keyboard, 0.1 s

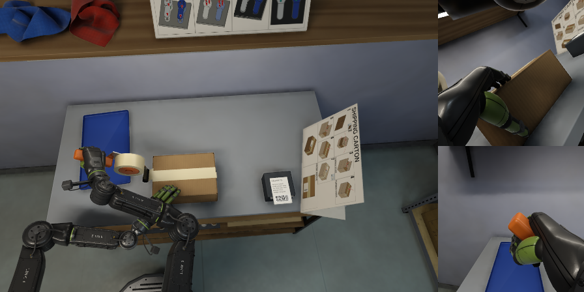R -500 960 427, -69 63 34, 9 -40 91, 0, tips 15 60 105, 20 37 72, 5 40 65, -9 34 63, -16 25 73. L -183 1155 313, 44 68 59, -41 74 -54, 96, tips 15 9 124, 21 -104 125, 4 -104 125, -13 -103 122, -28 -100 104. Base. Camera 1237, 1 90 44, 100 -1 0

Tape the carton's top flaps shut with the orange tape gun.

R> a4 f8 s1 l1 L> x13 middle 0 1 1
